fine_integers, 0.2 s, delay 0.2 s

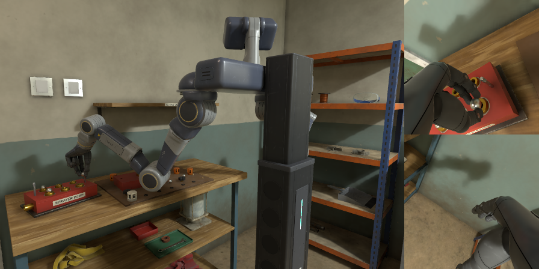R 231 -663 114, 0 0 -100, 100 0 0, 96, tips 15 -12 123, 21 106 124, 4 106 125, -13 107 122, -28 104 102. L 546 432 112, 0 -1 -100, -96 -28 0, 13, tips 15 -31 124, 24 -60 125, 6 -58 125, -11 -42 58, -22 -41 53. Base. Camera -487 698 398, 74 -66 -13, -67 -74 0
23120,-66273,11359,-22190,-22196,9,9600,1493,-1202,12307,2112,10563,12425,394,10632,12533,-1255,10667,12163,-2815,10435,10223,54645,43239,11219,25051,-18828,35,1344,1539,-3075,12434,2367,-6006,12522,574,-5831,12522,-1052,-4238,5795,-2189,-4082,5272,0,0,0

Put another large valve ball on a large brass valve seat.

23120,-66246,11378,-22199,-22205,17,9600,1492,-1200,12307,2112,10562,12425,393,10631,12533,-1256,10666,12164,-2815,10434,10224,54279,49807,8752,26038,-17602,22,0,1538,-3740,12257,2321,-5738,12441,646,-5548,12448,-1020,-4209,5808,-2146,-4081,5308,-8,12,-1
